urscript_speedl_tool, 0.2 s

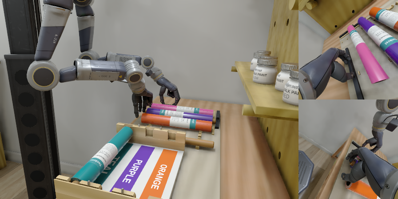R -37 351 951, 1 100 4, 30 -4 95, 49, tips 15 15 124, 24 79 126, 6 79 125, -10 40 66, -21 39 59. L 107 358 1092, 2 100 -4, -98 3 21, 38, tips 15 -21 124, 24 -78 126, 6 -70 125, -10 -43 55, -22 -42 50. Base. Camera 395, 1 29 96, 100 -2 0

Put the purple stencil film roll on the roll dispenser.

speedl(in_tool([-0.005, 0.011, -0.136, 0.00, 0.00, 0.00]), a=5) # right
rq_move(125) # right
set_thumb([0.000, 0.000, 0.000]) # right
set_index([0.000, 0.000, 0.000]) # right
set_middle([0.000, 0.000, 0.000]) # right
set_ring([0.000, 0.000, 0.000]) # right
set_little([0.000, 0.000, 0.000]) # right
speedl(in_tool([0.000, 0.000, 0.000, 0.00, 0.00, 0.00]), a=5) # left
rq_move(197) # left
set_thumb([0.000, 0.000, 0.000]) # left
set_index([0.000, 0.000, 0.000]) # left
set_middle([0.000, 0.000, 0.000]) # left
set_ring([0.000, 0.000, 0.000]) # left
set_little([0.000, 0.000, 0.000]) # left
set_base([0.000, 0.000, 0.00])
